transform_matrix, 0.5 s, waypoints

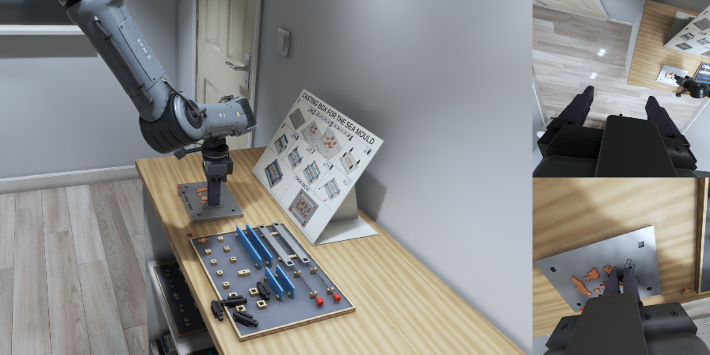R 370 -71 29, 0 0 -100, -16 -99 0, 11. L 440 374 555, 0 0 -100, 0 -100 0, 94. Base. Camera -6 -1152 665, 39 81 -44, 91 -40 8
right matrix: 0.988 -0.155 0.003 0.370 -0.155 -0.988 -0.001 -0.071 0.003 0.000 -1.000 0.029; gripper: 0.011
left matrix: 1.000 0.000 0.000 0.440 0.000 -1.000 0.000 0.374 0.000 0.000 -1.000 0.555; gripper: 0.094
base: 0.000 0.000 0.000

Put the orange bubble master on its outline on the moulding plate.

right matrix: 0.988 -0.156 0.002 0.370 -0.156 -0.988 -0.001 -0.070 0.002 0.001 -1.000 0.029; gripper: 0.026
left matrix: 1.000 0.000 0.000 0.440 0.000 -1.000 0.000 0.374 0.000 0.000 -1.000 0.554
